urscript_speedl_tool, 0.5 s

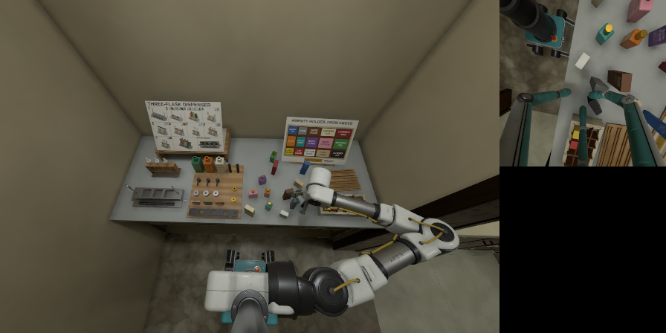R 267 952 318, 0 100 -1, 32 1 95, 36, tips 0 -34 200, 18 10 200, -17 10 200. Base. Camera 1099, 0 87 50, 100 0 0

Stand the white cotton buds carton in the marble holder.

speedl(in_tool([0.033, -0.015, 0.013, -0.01, -0.01, 0.06]), a=5)
rq_move(203)
set_thumb([0.000, 0.000, 0.000])
set_index([0.000, 0.000, 0.000])
set_middle([0.000, 0.000, 0.000])
set_base([0.000, 0.000, 0.000])
